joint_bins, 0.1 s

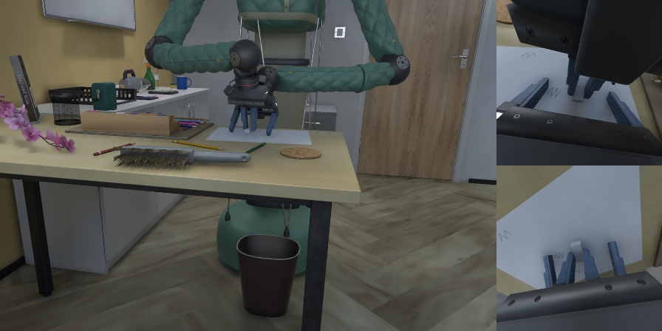R joints 32 20 -57 90 49 -99 64, 641 -2 767, -24 4 -97, -18 -98 0, 16. L joints 18 27 -64 106 -14 -63 63, 637 -2 756, 73 -13 -68, -18 -98 0, 109. Torso joints 858. Base. Camera 1739 190 958, -95 -17 -27, -18 98 2

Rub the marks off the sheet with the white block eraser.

128 128 128 127 128 128 128 0 128 128 128 127 128 129 129 255 128 128 128 128
